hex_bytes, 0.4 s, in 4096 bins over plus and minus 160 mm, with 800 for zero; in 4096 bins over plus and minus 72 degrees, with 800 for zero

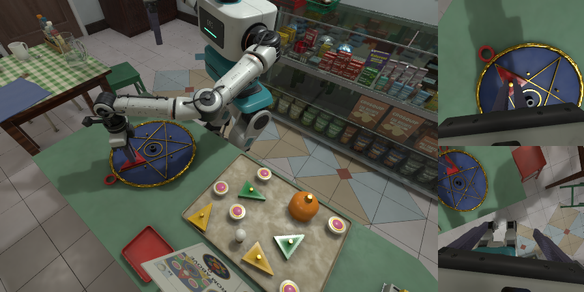R -260 410 947, 0 100 0, -34 0 94, 128. L -333 687 512, 0 100 0, -22 0 98, 12. Base. Camera 731, 0 77 64, 100 -1 0

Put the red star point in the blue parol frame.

800800800800800800000800801800807804801C34800800800
